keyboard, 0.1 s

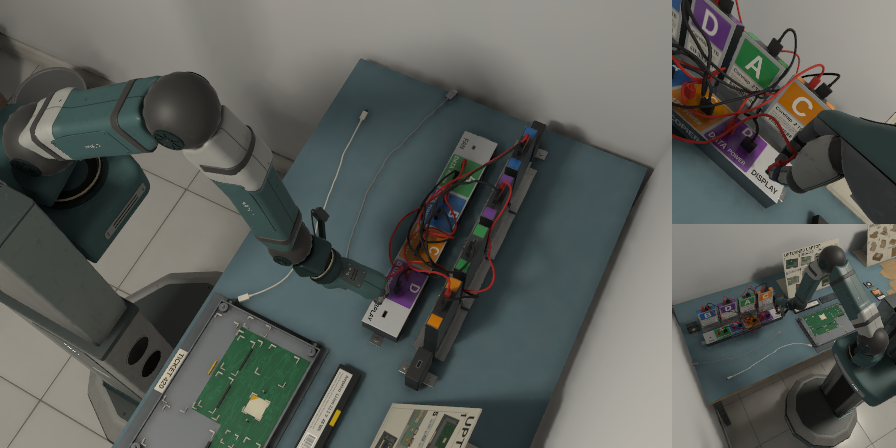R -32 1340 521, 9 99 6, 92 -6 -40, 0, tips 15 41 124, 16 60 125, 7 45 63. Base. Camera 1431, -7 89 45, 100 7 0

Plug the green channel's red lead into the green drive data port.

> a11 r8 w14 i1 e1 l1
